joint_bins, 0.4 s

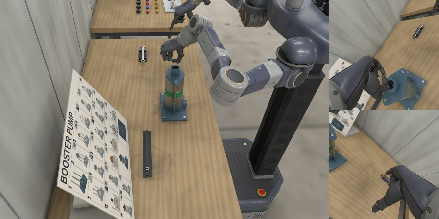R joints 88 82 -62 121 82 -85 25, 397 -320 253, 0 0 -100, 100 9 0, 72, tips 15 -12 123, 15 105 124, 6 43 74, -10 40 66, -21 39 60. L joints 25 101 -79 100 74 -75 52, 479 -12 259, 0 0 -100, -88 47 0, 2, tips 17 -34 106, 19 -57 108, 7 -45 63, -10 -42 56, -22 -41 51. Torso joints 550. Base. Camera 588 984 959, -6 -71 -70, -100 7 2

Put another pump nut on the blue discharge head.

128 129 129 128 129 127 129 191 128 128 128 128 128 128 128 128 128 128 128 128 128 128 128 106 118 114 126 114 138 133 0 128 128 128 128 128 128 128 128 128 128 128 128 128 128 128 127 128 128 128
